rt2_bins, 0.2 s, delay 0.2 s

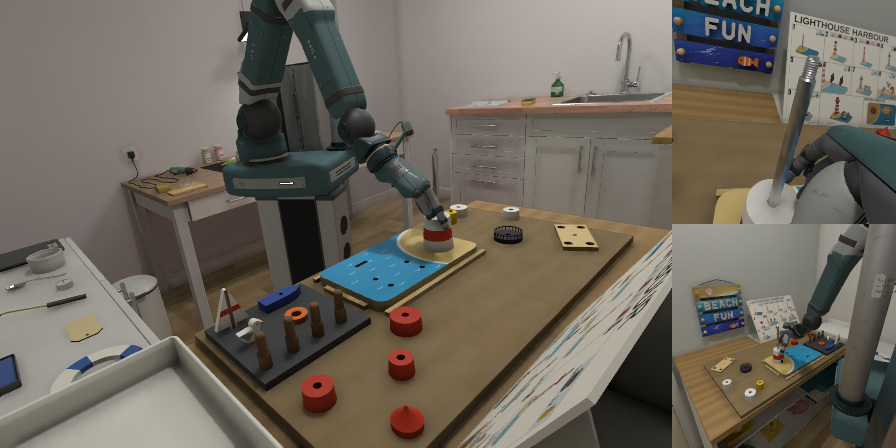R 248 473 960, -25 40 -88, 85 53 0, 39, tips 15 10 124, 15 83 126, 6 44 74. Base. Camera 1003 603 1239, -86 -39 -34, -37 92 -12

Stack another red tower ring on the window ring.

0 160 120 136 130 129 111 153 129 126 128 128 130 128 128 128 129 128 128 128
